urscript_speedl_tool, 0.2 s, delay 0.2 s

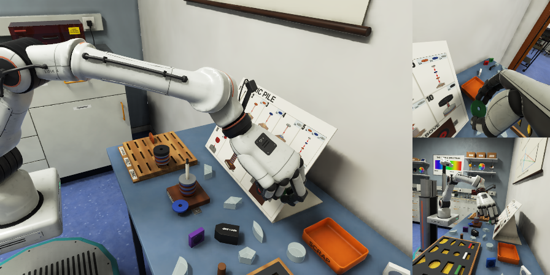R 181 436 493, 20 95 24, 75 1 -66, 41, tips 21 35 176, 34 96 178, 9 97 178, -15 60 80, -31 60 73. Camera 576, 1 52 86, 100 -2 0

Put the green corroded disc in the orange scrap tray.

speedl(in_tool([0.031, 0.208, 0.101, -0.08, 0.27, 0.14]), a=5)
rq_move(206)
set_thumb([0.000, 0.000, 0.000])
set_index([0.000, 0.000, 0.000])
set_middle([0.000, 0.000, 0.000])
set_ring([0.000, 0.000, 0.000])
set_little([0.000, 0.000, 0.000])
